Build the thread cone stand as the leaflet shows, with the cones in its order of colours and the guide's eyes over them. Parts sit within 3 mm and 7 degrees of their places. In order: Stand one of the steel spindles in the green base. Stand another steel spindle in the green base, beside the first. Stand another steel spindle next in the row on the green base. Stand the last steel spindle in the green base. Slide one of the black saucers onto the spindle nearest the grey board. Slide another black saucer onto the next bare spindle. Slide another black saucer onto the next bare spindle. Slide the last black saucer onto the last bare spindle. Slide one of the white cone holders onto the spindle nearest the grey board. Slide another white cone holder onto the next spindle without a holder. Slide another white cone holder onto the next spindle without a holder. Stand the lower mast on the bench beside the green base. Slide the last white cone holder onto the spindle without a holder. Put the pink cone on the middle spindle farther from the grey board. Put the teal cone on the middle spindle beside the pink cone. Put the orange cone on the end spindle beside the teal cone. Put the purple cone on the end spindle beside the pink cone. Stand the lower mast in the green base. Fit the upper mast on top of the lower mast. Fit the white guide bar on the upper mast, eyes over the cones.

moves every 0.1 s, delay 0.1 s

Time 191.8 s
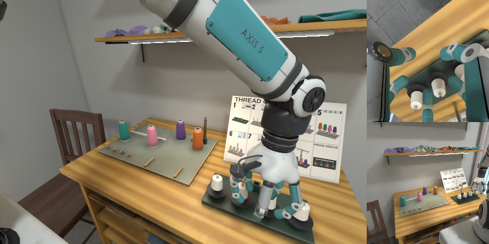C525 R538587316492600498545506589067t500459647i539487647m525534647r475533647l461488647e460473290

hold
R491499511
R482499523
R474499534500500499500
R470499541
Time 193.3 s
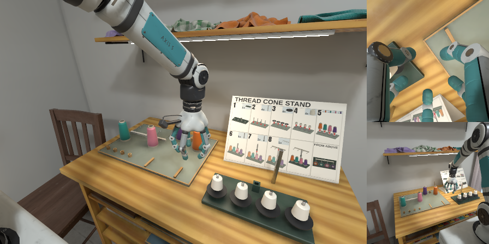C525 R499587372496600498545503589067t500459647i539487647m525534647r475533647l461488647e444471307

R468499544
R468499544501500500500
R468499544
R468499544501500499500
R468500545
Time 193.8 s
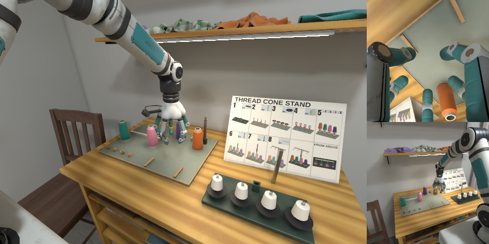C525 R481587396497600499545502589067t500459647i539487647m525534647r475533647l461488647e439474318

R468500544
R468500544501500500500
R468499544501500499500
R468499544501500499500
R469500542
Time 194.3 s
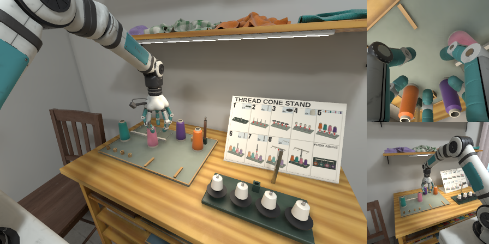C525 R463587421499600499545501589067t500459647i539487647m525534647r475533647l461488647e434482331

R474500536501500500500
R480500527
R489499514501500500500
hold
R501498498501500500500
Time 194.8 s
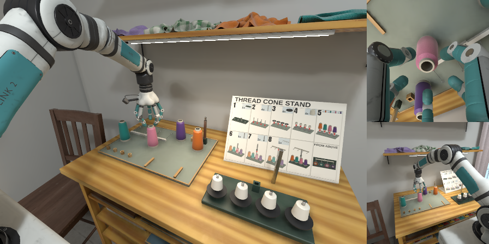C525 R452588436500600499545501589067t500459647i539487647m525534647r475533647l461488647e430491342

hold
R501501499t500502500i498501500m499499500r501499500l503501500
R501508499t500505500i495502500m497496500r503496500l506502500
R502516498t500505500
R502523497t500505500i495501500m497496500r503496500l506502500
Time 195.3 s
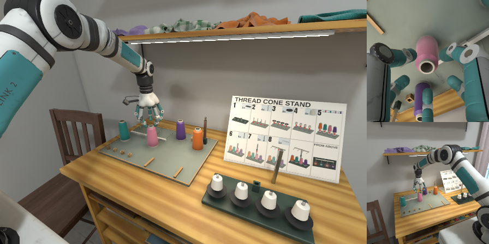C525 R453590436500600500545500589062t500462647i537488647m523532647r477531647l464489647e430492342

R501524498t500505500i495501500m497496500r503496500l506502500
R500519498t500505500i495501500m497496500r503496500l506502500
R500513498t500505500i495502500m497496500r503496500l506502500
R501505498t500505500i495502500m497496500r503496500l506502500
R501501499t500505500i495502500m497496500r503496500l506502500
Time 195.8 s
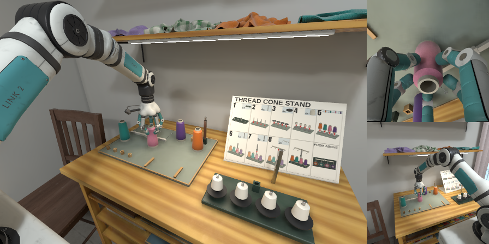C525 R453601435500600500545500589047t500470647i530490647m519526647r481525647l473491647e431495345

Rt500505500i499500500m497496500r503496500l502500500
Rt500500499m497496500r503496500l501500499
Rt500503498i494502497m498497498r503497498l507502497
Rt500507497i489504495m495494496r505494496l512504495
Rt500511496i485505494m493491494r507491494l516505493
Rm493490495r507490495
hold
Ri486503494
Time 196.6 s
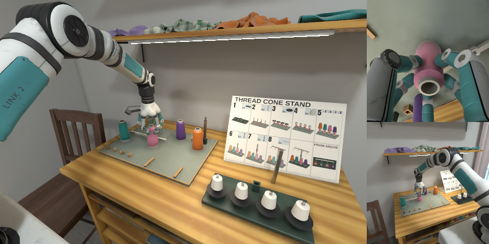C525 R453601435500600500545500589039t500473646i528492647m517523646r484522646l475493647e431495345

R501498498
R502498498
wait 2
R500499498
hold
R500495499
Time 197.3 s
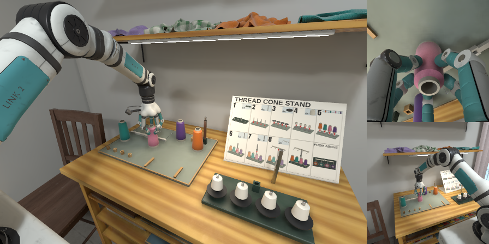C525 R454601435500600500545500589039t500473646i528492647m517523646r484522646l475493647e431495345

R500490499
R504483496
R509478490
R519477480
R530480469
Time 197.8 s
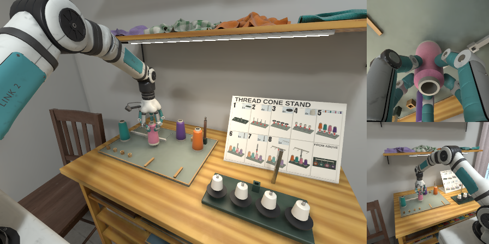C525 R455595433500600500545500589039t500473646i528492647m517523646r484522646l475493647e432492342

R538484462
R540487460
R540489459
R540489460
R540489460
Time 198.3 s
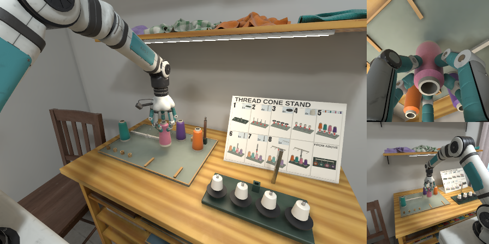C525 R474587415500600500545500589039t500473646i528492647m517523646r484522646l475493647e438481329

R540489459
R540489459
R540490460
R539491460
R539490460
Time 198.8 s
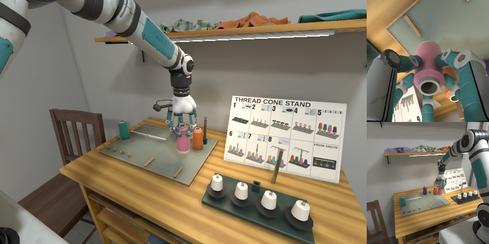C525 R496582394500600500545500589039t500473646i528492647m517523646r484522646l475493647e444476317

R540490459r506489495l514503494
R540490459
R540490460
R540490460
R539491460
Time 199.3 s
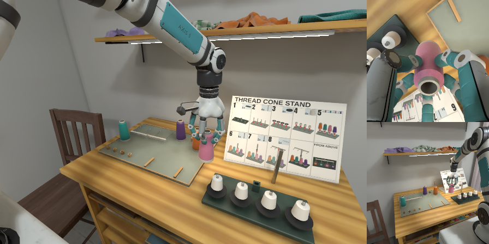C525 R517577372500600500545500589039t500473646i528492647m517523646r484522646l475492647e449473308

R539492460
R539492460
R539493459
R540494460i486502495r507490495
R539497460
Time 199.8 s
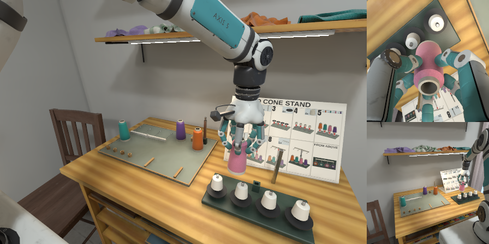C525 R539573351500600500545500589039t500473646i528492647m517523646r484522646l475492647e457475301

R535501464
R528504470
R518504480
R507501491
R501499498
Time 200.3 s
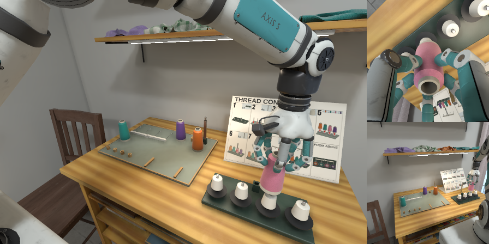C525 R556574334499600500545500589039t500473647i528491647m517523646r484522646l475492647e467480297

hold
hold
hold
R498499500
R497499500
hold
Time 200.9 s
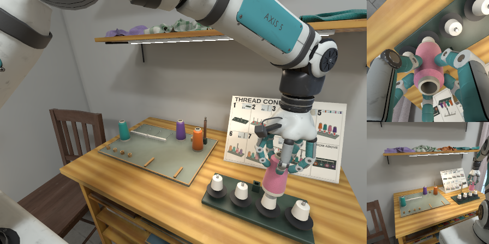C525 R557574334500600500545500589039t500473647i528491647m517523646r484522646l475492647e467480297

hold
R499499500
hold
R499500500
R499506499
R500513499499500501500
R500517499
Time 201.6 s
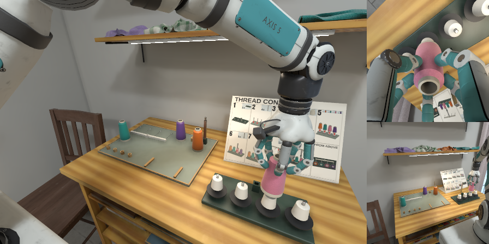C525 R556577334500600500545500589039t500473647i528491647m517523646r484522646l475492647e467480297

R500518499
R498518499
R498518499
R499518500
R499517499
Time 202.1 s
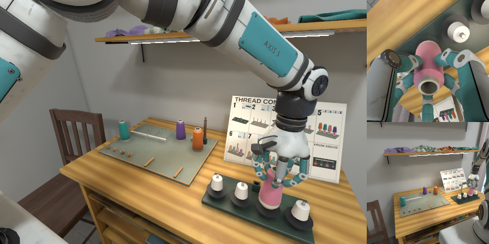C525 R556587334499600499545501589039t500473647i528491647m517523646r484522646l475492647e470483299

R499513499
R499507499
R499502500i485503494r505490495l514502494
R499500500
hold
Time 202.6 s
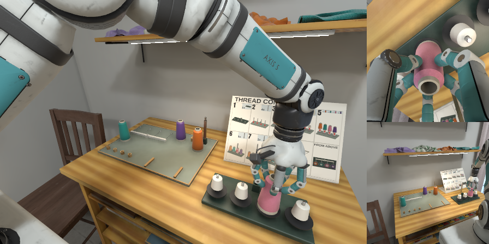C525 R556592334499600499545501589039t500473647i528491647m517523646r484522646l475492647e472485299

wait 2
Rt500507497i489502496m495493497r504493497l511502496
R499500499t500502499i496501499m498498499r502498499l504501499
Rt500499500i501500500m500501500r500501500l499500500
R499499499
R499498499t500499500m501500500r499500500
R499496499i501499500m501500500r499500500l499500500
R499491499t500497500i503499500m502502500r498502500l497499500
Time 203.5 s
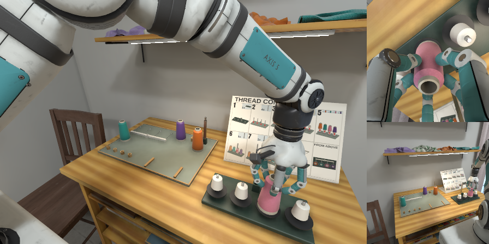C525 R556592334499600499545501589043t500471647i530491647m518524647r482523647l474491648e472485299

R499484500t500494500i506498500m504506500r496505500l492497500
R499475500t500491500i508497499m505508500r495508500l490496499
R497468502t500490500i508497499m506509500r494509500l490497499
R485470511m504505500r497506500
R471476522i502499500m501502500l496499500
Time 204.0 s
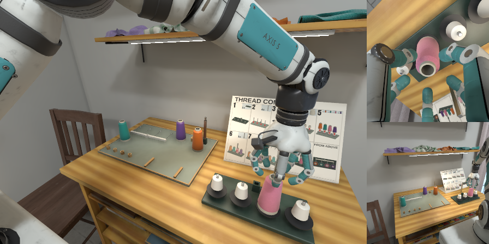C525 R556581335499600499545501589064t500460647i538488646m524533647r476531647l463488647e469482298

R460487531
R456496535
R455501536
R456502535
R455502535501500500500
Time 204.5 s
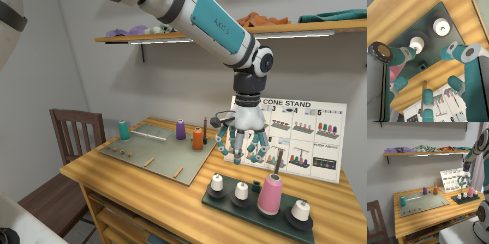C525 R534577352499600499545501589067t500458647i539487647m524534647r476533647l461487647e457475302

R455502535
R456502535
R457502535
R456503535
R455503535
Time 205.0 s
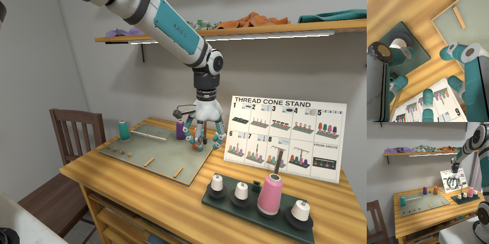C525 R510579372500600499545501589067t500458647i539487647m524534647r476533647l461487647e447471306

R456503535
R457502535
R457503535
R456503535
R456503535
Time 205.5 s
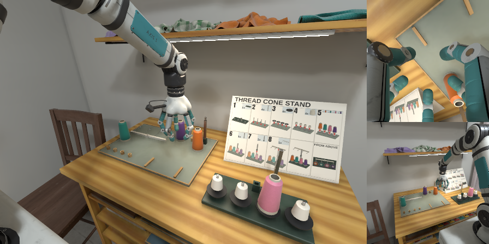C525 R486581391500600499545501589067t500458647i539487647m524534647r476533647l461487647e439472313

R456503535
R457503535
R457503534
R457503534501500500500
R456503534
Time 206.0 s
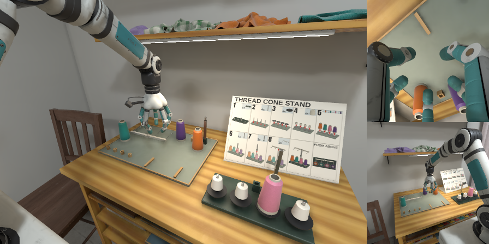C525 R463583410500600499545501589067t500458647i539487647m524534647r476533647l461487647e433475323

R457503535
R457503535
R457503535
R457503534
R457503534
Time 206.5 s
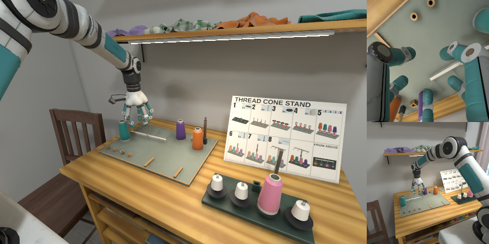C525 R439585430500600499546500589067t500458647i539487647m524534647r476533647l461487647e425483335

R457503535
R457503535
R458503533
R464502528
R473501521
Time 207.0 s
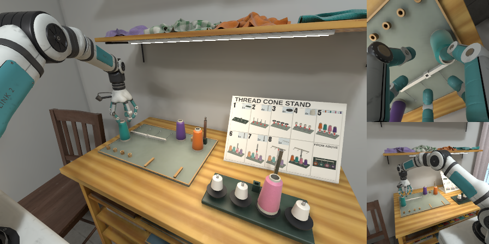C525 R415587449500600499545501589067t500458647i539487647m524534647r476533647l461487647e416498348

R486500511
R496499502
hold
hold
hold
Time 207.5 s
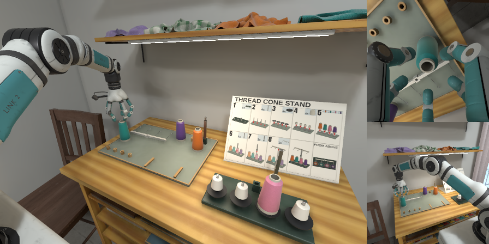C525 R410588453500600500545500589067t500458647i539487647m524534647r476533647l461487647e413505353

hold
hold
R502499498
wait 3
R501507498t500504500i497501500m498497500r502497500l504501500
R501516498t500506500i495502500m497496500r503496500l505502500
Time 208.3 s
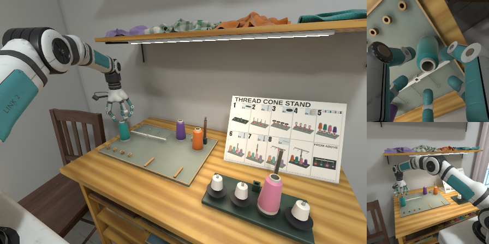C525 R410588453500600500545500589067t500458647i539487647m524534647r476533647l461487647e413504353

R501523499t500506500m497496500r503496500l505502500
R501524499t500506500i495502500m497496500r503496500l505502500
R501519499t500506500i495501500m497496500r503496500l505501500
R500512498t500506500i495501500m497496500r503496500l505501500
R500505498t500506500i495501500m497496500r503496500l505501500
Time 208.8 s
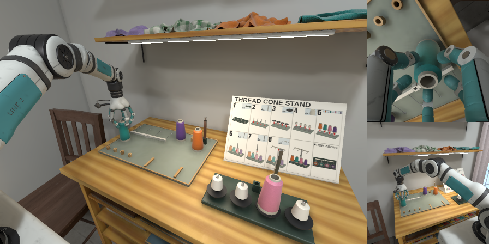C525 R411599453500600500545500589052t500467647i533489647m520528647r480528647l468490647e413508355

R500501498t500506500i495502500m497496500r503496500l505502500
Rt500506500i495502500m497496500r503496500l505502500
Rt500501500i495502500m499498500r501498500l505502500
Rt500502499i499500499l501500499
Rt500506497i495502497m496494497r504494497l505502497
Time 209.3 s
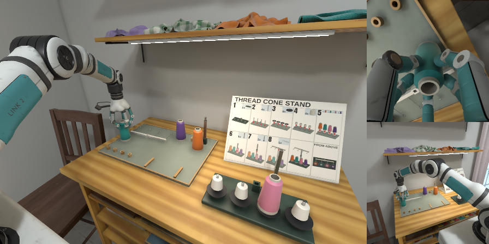C525 R411600453500600500545500589041t500474647i527491647m517524647r483524647l474491647e413508355

Rt500509496i490503495m493490495r507491495l510503495
Rt500511495i487504494m492488494r508488494l513504494
R501497499i488504495l512504495
R501492499
R501486498t500510496
R507481493
R515478486
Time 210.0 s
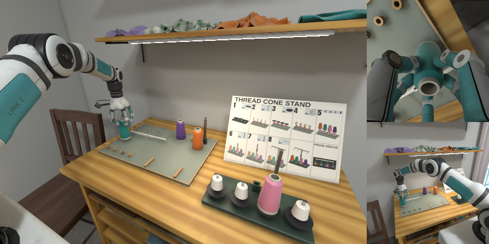C525 R411597453500600500545500589039t500474647i526491646m517524647r483523646l475492646e413507354

R527478476500502500500
R537483467
R542487462500502500500
R542489462500503500500
R542490462500503500500
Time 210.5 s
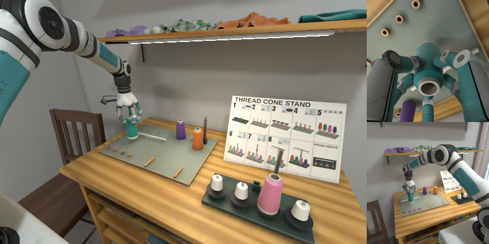C525 R428589438500600500548500588039t500474647i526491646m517524647r483523646l475492646e419491344

R543490462500502500500
R543490462499502499500
R542490462499503499500
R542491463500503500500
R543491462500502500500
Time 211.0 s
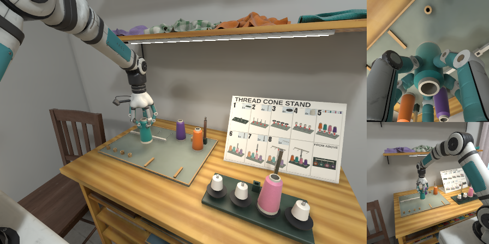C525 R451584418500600500553500585039t500474647i526491646m517524647r483523646l475492646e427479329

R543491462499502500500
R543491462499503500500
R543492463500503499500
R543492463500502499500
R542492462499502500500
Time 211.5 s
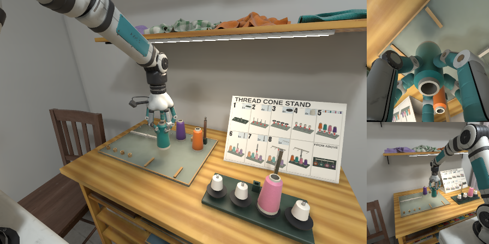C525 R474580399500600501556499583039t500475647i526491646m517524647r483523646l475492646e434472317

R542492462499503500500
R543491462500503499500
R543492462500502499500
R543492462500502500500
R542492463499503500500i489505495l511505495
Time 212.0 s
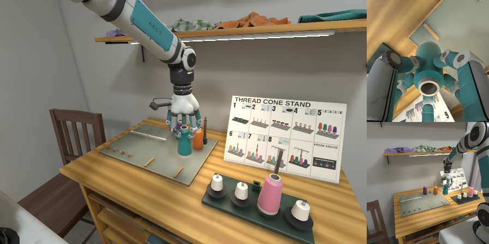C525 R497576379500600500560500580039t500475647i526491646m517524647r483523646l475492646e439469308

R542492463499503499500
R542493462500502499500
R542494462500502500500
R543495462500503500500
R543497463499503500500
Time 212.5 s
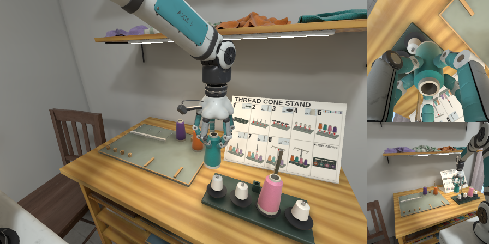C525 R521573359500600500564500577039t500475647i526492646m517524647r483523647l475492646e446469301

R541499463499503500500
R534503469
R525505476500502499500
R513503487
R504500495
